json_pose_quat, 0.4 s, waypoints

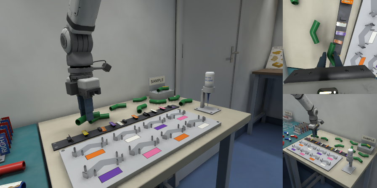R 602 225 57, 1 1 -100, -89 -45 -1, 23. Camera 113 238 235, 89 -37 -25, -39 -92 -4
{"arm": {"position": [0.602, 0.225, 0.057], "rotation": [0.006, -0.851, 0.526, -0.003], "gripper": 0.023}}

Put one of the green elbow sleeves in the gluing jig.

{"arm": {"position": [0.458, 0.217, 0.056], "rotation": [0.004, -0.804, 0.594, -0.002], "gripper": 0.022}}
